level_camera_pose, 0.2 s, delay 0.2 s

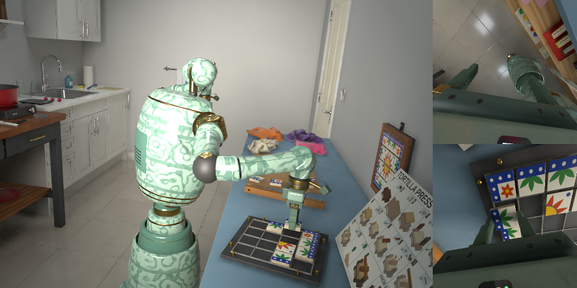R 283 515 1002, 1 100 0, -35 1 -94, 49. L -45 403 1935, 0 100 0, 44 0 -90, 110. Base. Camera 569, 2 26 96, 100 -7 0
R571629501501600500465501406049 L489601734500600500544500410110 B500500500

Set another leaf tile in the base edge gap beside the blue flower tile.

R571629499500600500462500408039
